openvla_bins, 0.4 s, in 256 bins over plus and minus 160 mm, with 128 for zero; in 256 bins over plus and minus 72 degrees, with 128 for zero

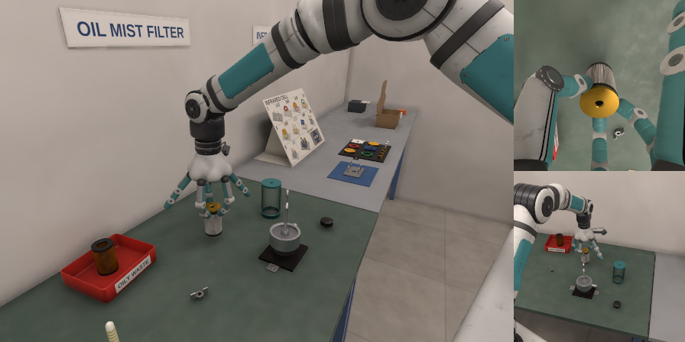R -111 90 729, -1 91 41, 33 39 -86, 38, tips 0 -26 145, 102 -33 138, 16 22 145, -16 22 146, -103 -34 137. Base. Camera 483, 1 -91 -40

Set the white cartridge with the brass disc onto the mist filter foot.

155 67 93 128 130 129 37 128 128 128 128 128 128 128 128 128 128 128 128 133 130 131 128 128 128
